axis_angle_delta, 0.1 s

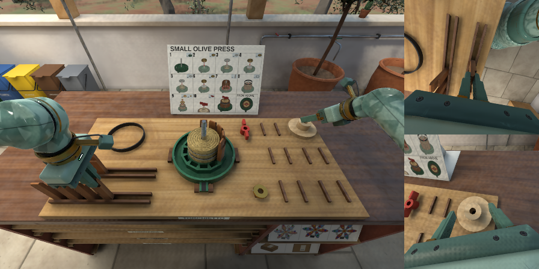R 624 -422 115, 60 25 -77, 38 -92 0, 75. L 345 280 146, 0 0 -100, -100 0 0, 8. Base. Head 0 48. Camera 138 0 553, 67 0 -74, 0 -100 0

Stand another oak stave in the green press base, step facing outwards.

right position: 0.0 0.0 0.0
left position: 0.1 -0.9 1.6; rotation: 0.32 -0.95 -0.01 0.1; gripper: 0.0
base: 0.0 0.0 0.0
